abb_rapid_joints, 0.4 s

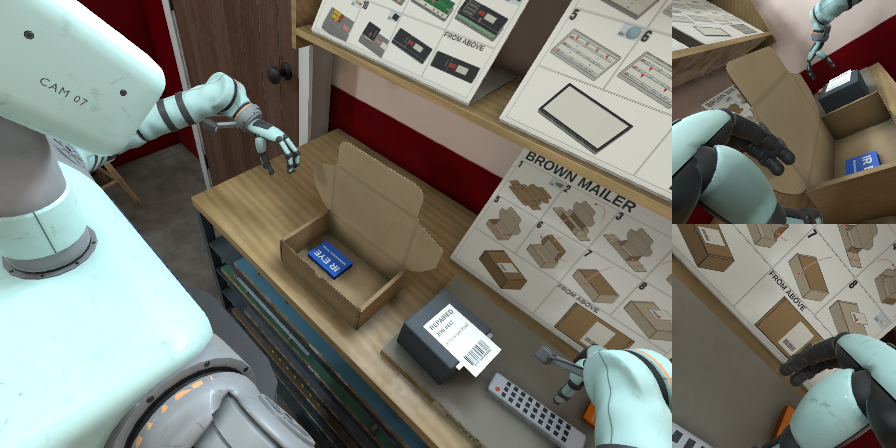R joints 22 78 -16 101 83 -68 46, 499 -447 965, 0 0 -100, 100 -5 0, 73, tips 13 -4 105, 18 81 106, 4 82 105. L joints 28 59 -12 103 136 -78 -16, 443 212 1018, -7 -47 -88, -41 82 -41, 40, tips 13 -13 104, 18 -65 105, 4 -66 106. Torso joints 277. Base. Camera 43 -311 1536, 52 45 -72, 71 -70 7
T_ROB_R: MoveAbsJ [21.8,78.4,-16.2,100.7,82.5,-68.0,45.7], vmax, fine, tool0;
T_ROB_R: g_MoveTo 72.8;
T_ROB_R: Set_thumb [12.9,-3.8,104.6];
T_ROB_R: Set_index [18.1,81.4,105.5];
T_ROB_R: Set_middle [3.6,81.9,105.5];
T_ROB_L: MoveAbsJ [27.9,58.7,-12.4,103.3,135.8,-77.8,-16.1], vmax, fine, tool0;
T_ROB_L: g_MoveTo 39.8;
T_ROB_L: Set_thumb [12.7,-13.0,104.2];
T_ROB_L: Set_index [17.9,-65.2,105.3];
T_ROB_L: Set_middle [3.7,-65.7,105.5];
Set_torso [277.3];
Set_base [0.0,0.0,0.0];

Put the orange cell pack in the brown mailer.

T_ROB_R: MoveAbsJ [32.0,70.8,-18.1,72.7,89.0,-65.8,20.4], vmax, fine, tool0;
T_ROB_R: Set_thumb [13.0,-4.0,104.6];
T_ROB_R: Set_index [18.0,82.0,105.5];
T_ROB_R: Set_middle [3.6,82.1,105.4];
T_ROB_L: MoveAbsJ [27.9,58.8,-12.4,103.3,135.9,-77.8,-16.1], vmax, fine, tool0;
T_ROB_L: g_MoveTo 40.2;
T_ROB_L: Set_thumb [12.7,-12.4,105.0];
